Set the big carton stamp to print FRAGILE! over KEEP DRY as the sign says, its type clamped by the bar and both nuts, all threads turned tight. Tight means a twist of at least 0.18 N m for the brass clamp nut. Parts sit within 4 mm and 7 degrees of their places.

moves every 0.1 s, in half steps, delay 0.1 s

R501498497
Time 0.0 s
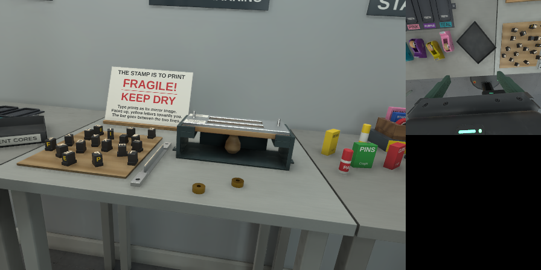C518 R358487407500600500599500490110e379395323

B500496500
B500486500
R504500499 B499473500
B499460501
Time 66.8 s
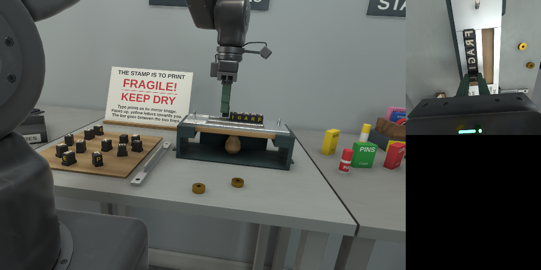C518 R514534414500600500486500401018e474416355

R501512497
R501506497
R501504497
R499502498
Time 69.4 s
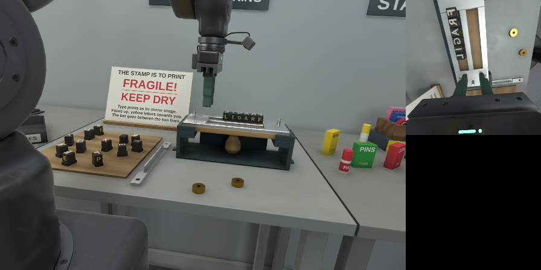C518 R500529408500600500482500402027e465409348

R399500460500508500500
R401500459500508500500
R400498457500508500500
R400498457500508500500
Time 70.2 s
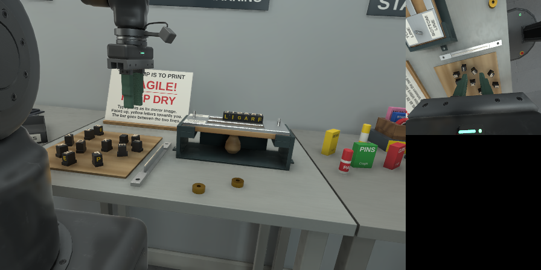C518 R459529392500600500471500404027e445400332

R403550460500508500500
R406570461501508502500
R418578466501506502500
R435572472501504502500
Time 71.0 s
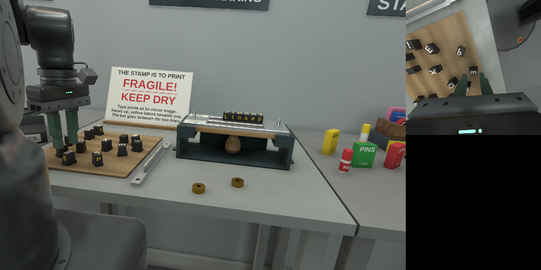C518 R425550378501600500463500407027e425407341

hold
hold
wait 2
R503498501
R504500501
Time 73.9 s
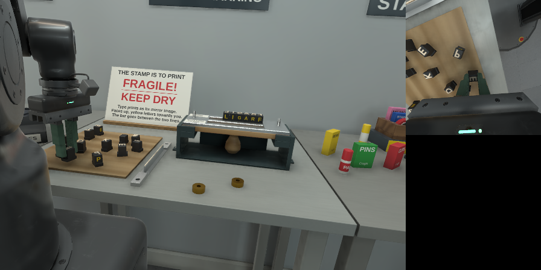C518 R426553379500600500462500407018e424409344

R536436513
R563436527500496500500
R587436537500492500500
R603436544500490500500
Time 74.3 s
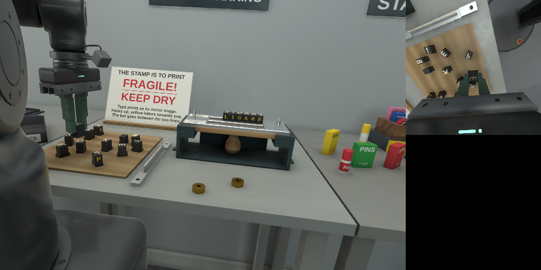C518 R433540382500600500464500407018e434402334

R610440546499490498500
R612456545499492498500
R610474548499492498500
R610488548501490497500
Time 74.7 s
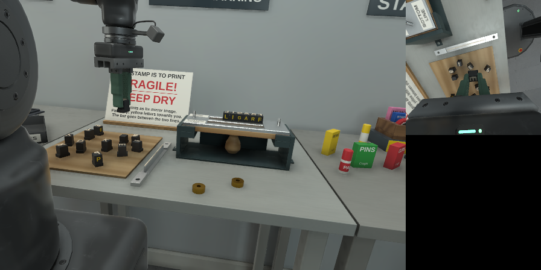C518 R456528392499600500471500404018e445400332

R610496548501490497500
R610502548500490500500
R610502546500490500500
R610500546501490497500
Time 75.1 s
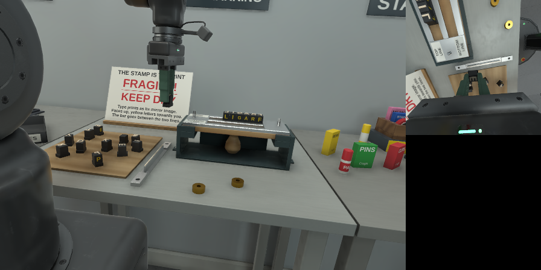C518 R480526402499600500478500403018e456404340

R607500545501492497500
R594504539500492500500
R577508532500494500500
R550510521501496497500
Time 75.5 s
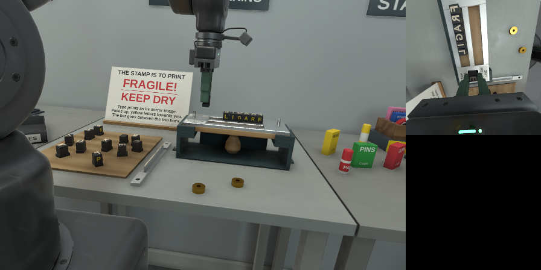C518 R502527412499600500484500401018e467410349

R525510510
hold
R500500500
hold
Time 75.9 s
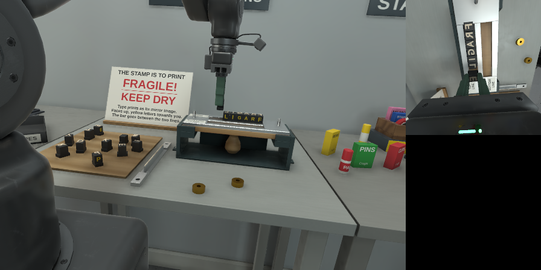C518 R510529415500600500486500401018e471414353

hold
hold
hold
R497498497
R495498498
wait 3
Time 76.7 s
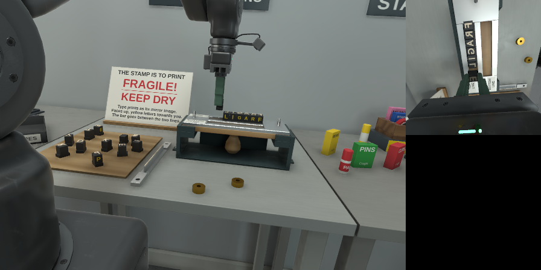C518 R509529415500600500486500401018e470413353

R499504498
R499510498
R499516498
R499522498
R499522498
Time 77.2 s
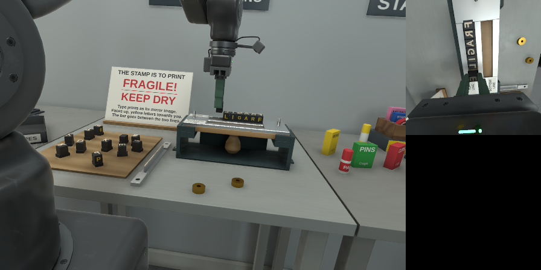C518 R509531415500600500486500401018e471414354

R499520498
R499514496
R501512497
R501508497
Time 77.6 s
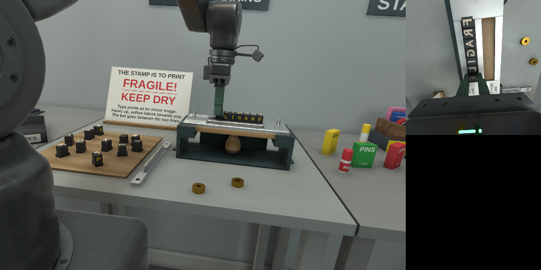C518 R509536415500600500486500401018e472416356

R501506497
hold
R499500498
hold
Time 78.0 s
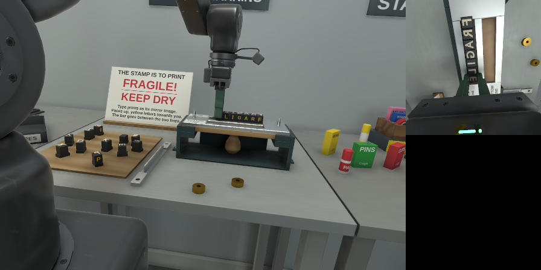C518 R510537415500600500486500401018e472417357

hold
R499500498500500500510
R499500498500500500509
hold
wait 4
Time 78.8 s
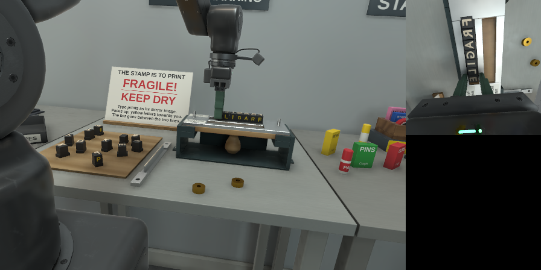C518 R510537415500600500486500401027e472417357

hold
R499490498
R497480499
R497462499500498500500
R492448496500494500500
R476452494500482500500
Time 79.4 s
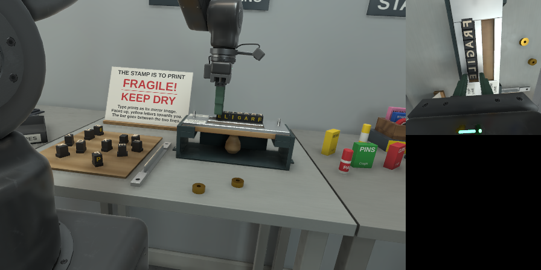C518 R510533415500600500486500401027e471415355

R458466489500468500500
R435484485500450500500
R419494482500438500500
R410500479500430500500
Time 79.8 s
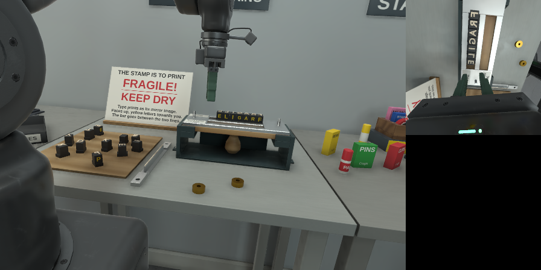C518 R502526413500600500510500400027e466410349

R408506480500428500500
R407526478498428501500
R407546478499428503500
R407566478501428502500
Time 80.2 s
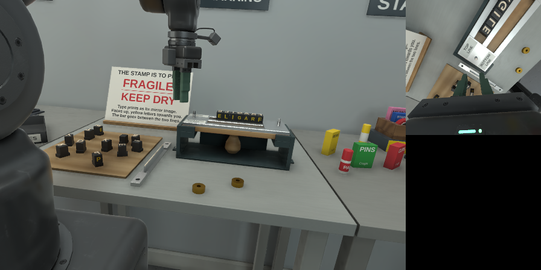C518 R482528409500600500559500419027e457407346

R412576478501430502500
R426576482500440500500
R442568487500454500500
R462546490501472502500
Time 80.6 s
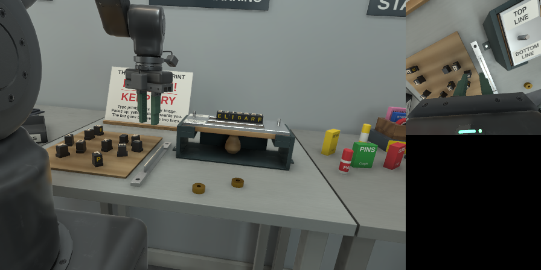C518 R463544405500600500591500458027e448411352

R483522493501486502500
R494506496
R499500498500498500500
hold
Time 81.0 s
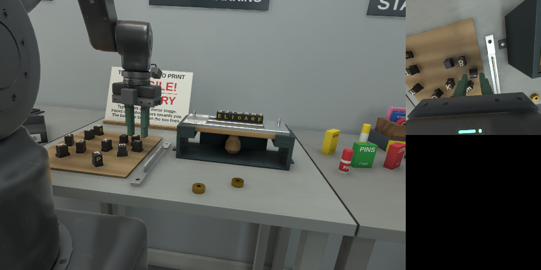C518 R458551404500600500596500471027e445413356

hold
hold
hold
R501500497
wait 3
R502506499
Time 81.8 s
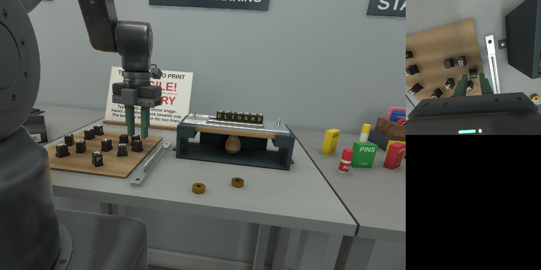C518 R458551404500600500596500472027e445414356

R502514499500502500500
R501522497
R499524498
R499522498
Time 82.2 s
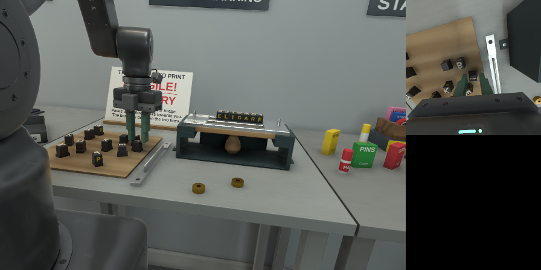C518 R459554404500600499596500471027e445415359

R499516498
hold
hold
R499500498502500499484
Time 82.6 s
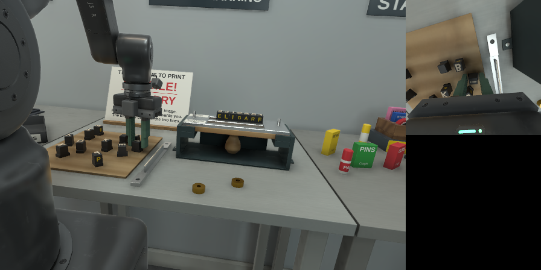C518 R458557404500600499596500471027e445418361

hold
hold
R502498499
hold
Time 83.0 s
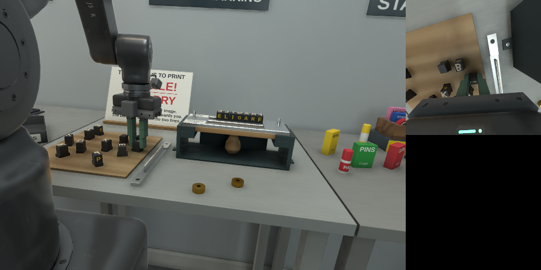C518 R458558403500600500596500471018e445418361

hold
R499498498500500500504
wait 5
R500488500
R500474500
R501450497
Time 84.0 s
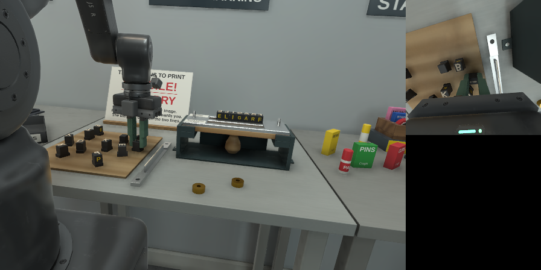C518 R458557404500600500596500471018e445417361

R503432497500496500500
R515420501500484500500
R532416506498468501500
R553418513498446501500
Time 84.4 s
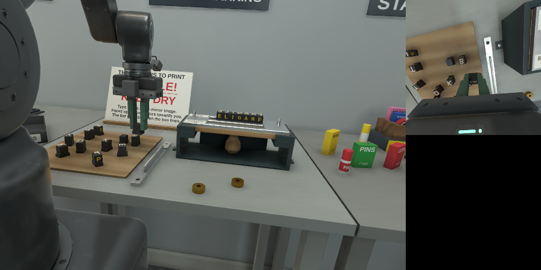C518 R460543404500600500597500476018e446410351

R570424518500426500500
R579446519500416500500
R583468519500414500500
R583486519500412500500
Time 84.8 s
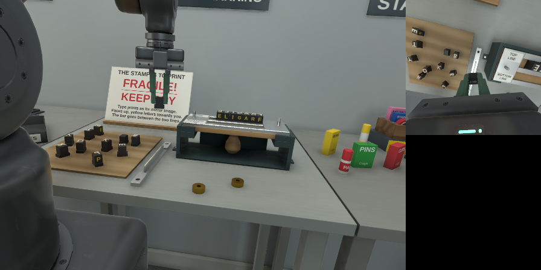C518 R474528407500600500597500526018e453405344

R583496519502410499500
R583500519502410499500
R581500518502414499500
R572502517500422500500
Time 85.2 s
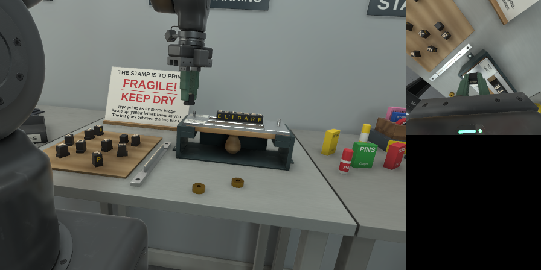C518 R489526412499600500567501574018e461408348

R560506515499434498500
R539510509501456497500
R520510503502476499500
R506506498
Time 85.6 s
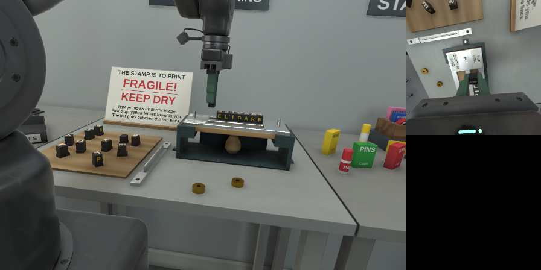C518 R505528415500600499518501598018e468412352

R499502498500498500500
hold
hold
hold
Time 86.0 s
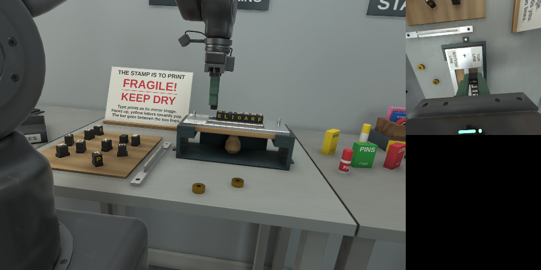C518 R506529416500600500513500599018e469413353

hold
hold
R497498499
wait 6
R499504496
R499510496
R499516498
R499520498
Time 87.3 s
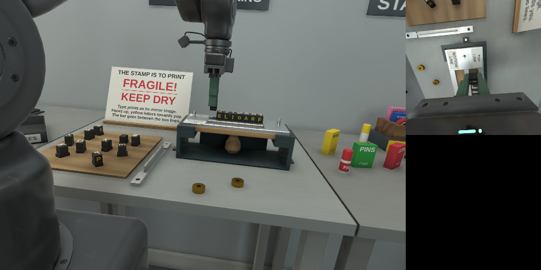C518 R506530415500600500513500599018e469413353

R499522498
R499520498
R497514499
R497510499
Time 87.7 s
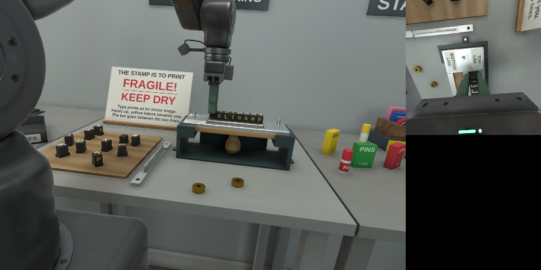C518 R506535415500600500513500599018e470415356

R499508498
R499508498
hold
hold
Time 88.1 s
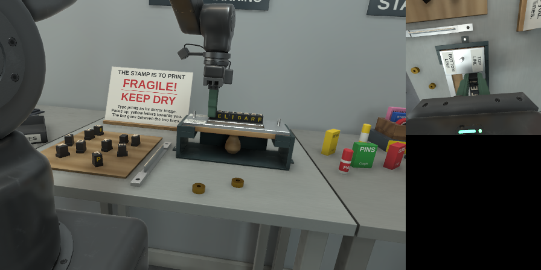C518 R506537415500600500513500599018e470416357

hold
R499498498500500500510
R499498498500500500509
hold
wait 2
